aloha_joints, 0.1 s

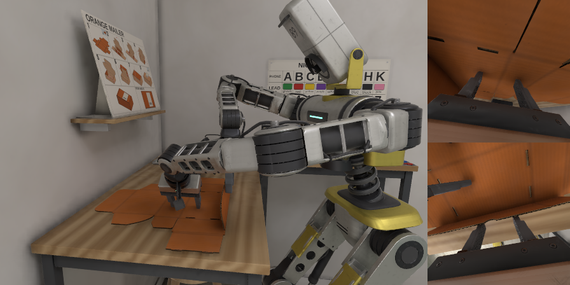R joints 110 22 -113 113 -78 69 -80, 358 -46 65, -1 0 -100, -26 -97 0, 60. L joints 84 19 -100 69 -58 58 -66, 497 -26 18, -14 -57 -81, 97 -25 0, 68. Torso joints 330. Base. Camera 505 742 349, -12 -98 -18, -99 12 1
[1.468, 0.323, -1.740, 1.205, -1.009, 1.020, -1.157, 0.62, 1.917, 0.376, -1.977, 1.970, -1.354, 1.202, -1.397, 0.54, 0.330, 0.000, 0.000, 0.000]

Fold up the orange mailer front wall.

[1.449, 0.312, -1.755, 1.200, -1.023, 1.009, -1.166, 0.64, 1.859, 0.378, -2.006, 1.854, -1.386, 1.195, -1.497, 0.54, 0.329, 0.000, 0.000, 0.000]
